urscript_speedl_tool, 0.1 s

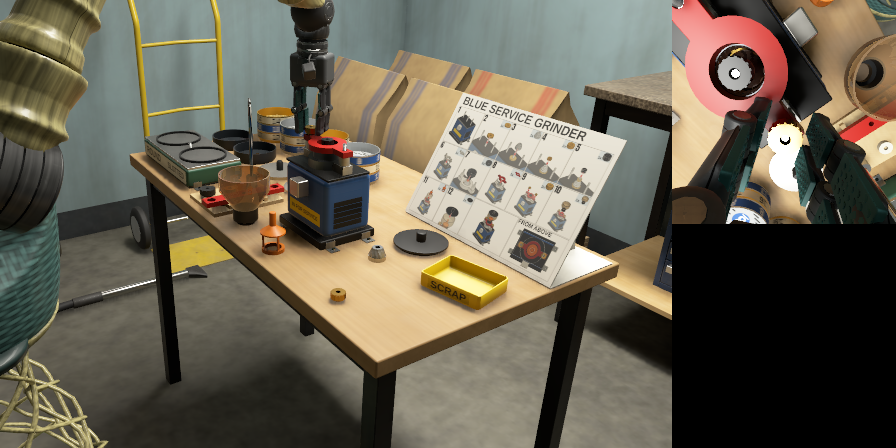R -42 388 1366, 0 100 0, -94 1 35, 33. Base. Camera 611, 1 41 91, 100 -2 0

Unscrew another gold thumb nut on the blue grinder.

speedl(in_tool([0.003, 0.003, 0.000, 0.01, 0.00, -0.11]), a=5)
rq_move(180)
set_base([0.000, 0.000, 0.00])
